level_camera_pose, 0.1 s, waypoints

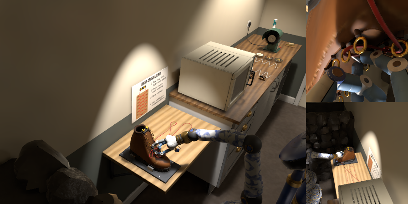R 58 1105 1200, -89 45 0, -15 -28 -95, 17, tips 0 27 98, 12 7 146, -7 5 147. Base. Camera 2038, 3 54 84, 100 -5 0
R515776550411545500485472405017t500500500i500500500m500500500 B500500500

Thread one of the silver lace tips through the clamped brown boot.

R514777550411546500485471405021t500501502i500501500m496503499
